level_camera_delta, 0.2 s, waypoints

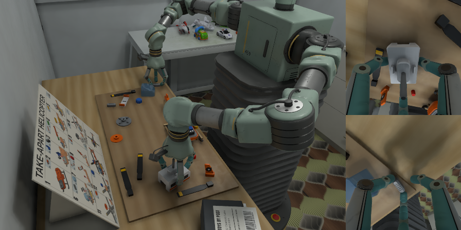R -75 660 1209, 0 100 0, 82 0 57, 42, tips 0 -30 146, 23 13 146, -26 16 147. L 24 645 586, -1 100 0, -93 0 36, 67, tips 0 42 147, 36 -21 147, -36 -21 147. Base. Camera 686, 1 58 81, 100 -2 0

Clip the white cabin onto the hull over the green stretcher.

R500500501500501500482t500504499i497499498m506494498 L500500500501500500484t500495499i494504499m505503499 B500500500
